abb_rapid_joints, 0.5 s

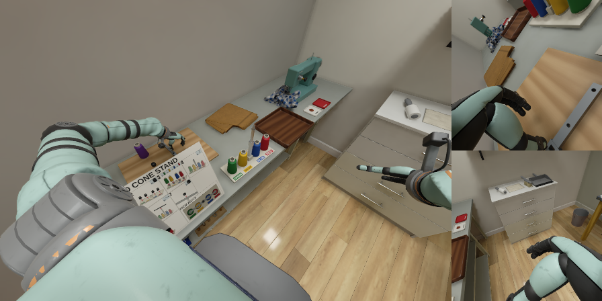R joints 74 71 -67 132 -158 94 -46, 469 -167 340, 45 59 -67, 49 -79 -36, 81, tips 13 -10 103, 18 89 104, 3 90 105. L joints 19 81 -47 73 115 -32 -30, 408 576 80, -7 14 -99, -95 29 11, 47, tips 12 -10 104, 17 -70 105, 3 -69 105. Torso joints 336. Base. Head 32 47. Camera 82 44 683, 55 36 -76, 53 -85 -2
T_ROB_R: MoveAbsJ [73.6,71.4,-66.8,132.2,-157.8,94.0,-45.8], vmax, fine, tool0;
T_ROB_R: g_MoveTo 80.6;
T_ROB_R: Set_thumb [12.6,-10.3,103.3];
T_ROB_R: Set_index [17.8,89.0,104.3];
T_ROB_R: Set_middle [3.4,89.6,105.3];
T_ROB_L: MoveAbsJ [18.9,81.3,-47.2,73.0,115.2,-32.4,-30.3], vmax, fine, tool0;
T_ROB_L: g_MoveTo 46.8;
T_ROB_L: Set_thumb [12.4,-9.8,104.4];
T_ROB_L: Set_index [17.3,-69.5,105.1];
T_ROB_L: Set_middle [3.0,-68.9,104.9];
Set_torso [335.6];
Set_base [0.0,0.0,0.0];
Set_head [32.0,46.9];

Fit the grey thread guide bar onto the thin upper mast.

T_ROB_R: MoveAbsJ [73.6,71.4,-66.9,132.0,-157.8,93.9,-45.8], vmax, fine, tool0;
T_ROB_L: MoveAbsJ [7.7,77.6,-37.0,68.9,124.2,-25.3,-45.3], vmax, fine, tool0;
T_ROB_L: g_MoveTo 47.2;
T_ROB_L: Set_thumb [12.4,-9.8,104.5];
T_ROB_L: Set_index [17.3,-69.4,105.1];
T_ROB_L: Set_middle [2.4,-68.9,104.9];
Set_base [-0.1,0.1,0.0];
